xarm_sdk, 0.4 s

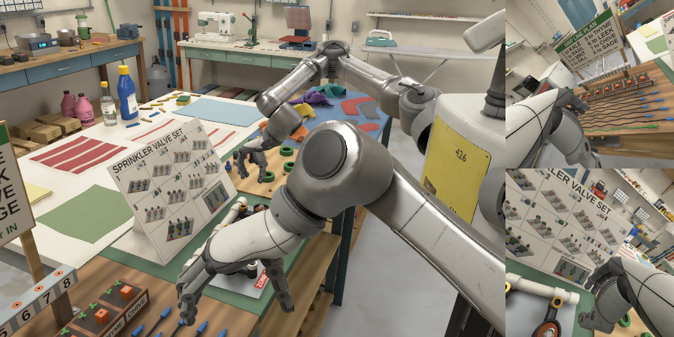R 518 -378 976, 0 0 -100, 75 -66 0, 42, tips 14 21 134, 25 80 135, 6 79 135, -11 44 71. L 560 334 1179, 0 0 -100, -100 0 0, 104, tips 9 10 133, 25 -112 135, 6 -113 135, -11 -113 131. Base. Camera 560 716 1567, -4 -89 -46, -100 4 1
right.set_servo_cartesian([518.4, -378.0, 976.2, -179.8, -0.1, 49.0])
right.set_gripper_position(343)
right.move_thumb(13.8, 21.5, 133.9)
right.move_index(25.3, 79.7, 135.5)
right.move_middle(6.5, 79.3, 135.5)
right.move_ring(-10.8, 43.5, 70.9)
left.set_servo_cartesian([560.1, 333.6, 1178.8, 179.9, 0.0, -90.0])
left.set_gripper_position(850)
left.move_thumb(8.8, 9.9, 133.1)
left.move_index(24.9, -112.5, 134.8)
left.move_middle(6.5, -112.6, 135.3)
left.move_ring(-11.3, -113.2, 131.3)
base.move(0.0, 0.0, 0.0)

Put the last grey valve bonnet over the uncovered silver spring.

right.set_servo_cartesian([504.7, -479.7, 976.3, -180.1, 0.0, 43.9])
right.move_thumb(14.1, 22.1, 133.8)
right.move_index(25.3, 79.8, 135.4)
right.move_middle(6.5, 79.2, 135.5)
right.move_ring(-10.9, 43.7, 70.1)
left.set_servo_cartesian([559.8, 333.4, 1178.9, 179.9, 0.0, -90.0])
